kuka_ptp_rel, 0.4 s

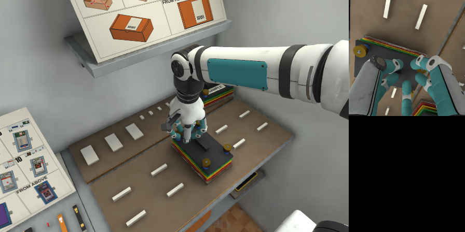R joints -3 2 108 0 69 39, 509 27 147, 2 0 -100, 81 -59 1, 32, tips 0 -24 147, 23 -8 147, 15 19 147, -14 20 146, -23 -8 146. Torso joints 534. Base. Camera 186 309 648, 57 -42 -70, -60 -80 -1

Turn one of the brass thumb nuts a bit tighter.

PTP_REL {A1 0.42, A2 5.94, A3 -5.05, A4 0.03, A5 0.13, A6 -0.07}
GRIP(32.7)
